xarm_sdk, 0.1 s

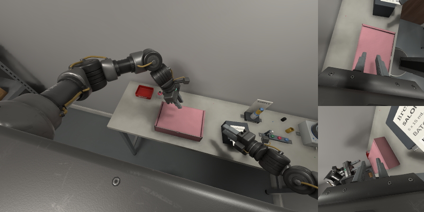R 461 -222 159, 62 68 -38, -21 -32 -92, 30. L 540 17 175, 0 -50 -86, -100 0 1, 28. Base. Head 15 58. Camera 117 17 794, 52 14 -84, 26 -97 0
right.set_servo_cartesian([461.1, -221.5, 159.1, -112.5, -3.3, -40.9])
right.set_gripper_position(232)
left.set_servo_cartesian([539.5, 17.0, 175.0, 179.6, -30.1, -89.6])
left.set_gripper_position(217)
base.move(0.0, 0.0, 0.0)
head.move(15.0, 57.6)

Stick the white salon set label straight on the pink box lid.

right.set_servo_cartesian([416.4, -275.3, 167.5, -106.6, 0.6, -51.0])
left.set_servo_cartesian([539.2, 17.2, 174.7, 179.7, -30.1, -89.7])
head.move(15.1, 57.5)
